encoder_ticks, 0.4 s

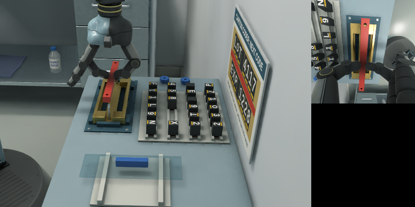R joints -46 45 -32 114 42 33 127, 614 203 86, 0 -2 -100, -78 -62 2, 10, tips 0 -18 158, 30 102 174, 0 15 160, -30 102 174. Torso joints 628. Base. Camera 1296 -446 572, -54 66 -52, 77 64 2
1521,2565,1681,3347,2523,2425,3490,10,0,-18,158,30,102,174,0,15,160,-30,102,174,628,0,0,2048

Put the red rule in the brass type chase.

1533,2570,1692,3340,2529,2429,3480,0,0,-12,155,30,109,169,0,6,155,-30,109,169,628,0,0,2048
